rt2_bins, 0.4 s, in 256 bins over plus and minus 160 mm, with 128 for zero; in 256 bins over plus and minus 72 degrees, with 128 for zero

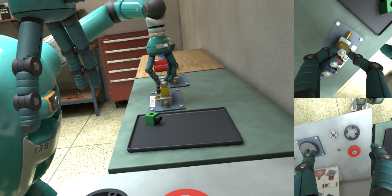R 408 -328 238, 0 0 -100, 0 100 0, 126, tips 0 -75 146, 12 74 147, -12 74 147. L 444 275 98, 0 0 -100, -79 -61 0, 24, tips 0 21 145, 12 -20 146, -12 -20 146. Base. Camera 574 -616 317, -20 93 -30, 98 17 -13

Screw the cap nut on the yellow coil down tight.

0 128 128 128 128 128 128 0 128 128 128 128 128 128 128 128 128 129 128 128 128 128 217 201 128 128 129 128 128 129 128 128 128 128 128 128
